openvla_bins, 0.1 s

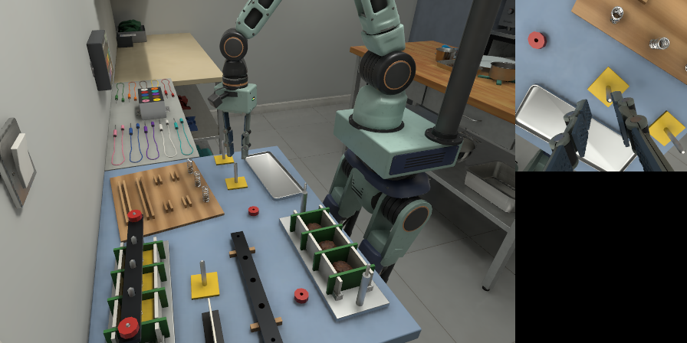R -56 -61 968, 0 86 52, -94 -17 28, 30. Base. Camera 586, 1 -85 -53

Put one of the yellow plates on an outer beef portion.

126 127 130 127 127 127 55 128 128 128
